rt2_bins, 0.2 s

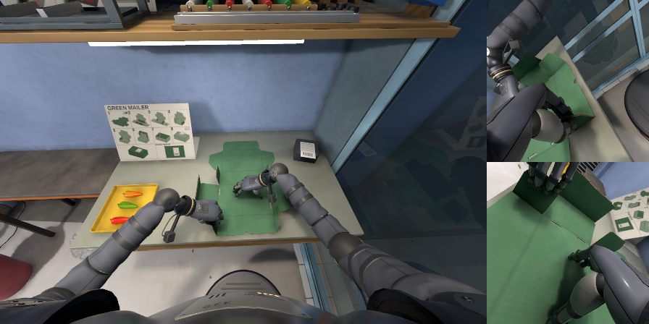R 495 -25 14, 2 2 -100, 13 99 3, 96, tips 15 -14 122, 21 105 124, 3 112 124, -13 107 122, -28 102 104. L 349 115 62, 3 -7 -100, -5 100 -7, 0, tips 15 -40 124, 19 -52 124, 5 -52 125, -13 -51 122, -28 -50 110. Base. Head 0 50. Camera 123 0 705, 64 0 -76, 0 -100 0

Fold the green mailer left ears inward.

0 128 128 128 128 128 128 7 128 128 128 128 128 128 128 126 128 128 128 128 128 128 128 137 128 134 131 146 129 255 128 128 128 128 128 128 128 128 128 128 128 128 128 128 128 128 128 128 128 128
